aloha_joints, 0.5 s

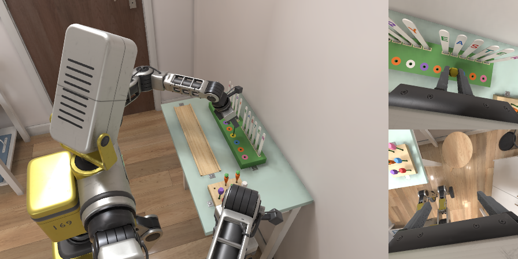R joints -11 114 35 127 122 -92 48, 298 -286 261, 0 0 -100, 0 -100 0, 110. L joints 79 45 -79 91 64 -70 44, 588 218 112, 48 -7 -87, -7 -100 4, 20. Torso joints 349. Base. Camera 114 -502 947, 26 64 -72, 93 -37 1
[1.370, 0.790, -1.375, 1.585, 1.118, -1.223, 0.762, 0.18, -0.201, 1.998, 0.612, 2.224, 2.135, -1.602, 0.838, 1.00, 0.349, 0.000, 0.000, 0.000]

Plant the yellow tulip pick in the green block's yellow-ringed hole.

[1.352, 0.779, -1.379, 1.561, 1.121, -1.213, 0.752, 0.00, -0.201, 1.997, 0.612, 2.223, 2.135, -1.602, 0.838, 1.00, 0.349, 0.000, 0.000, 0.000]
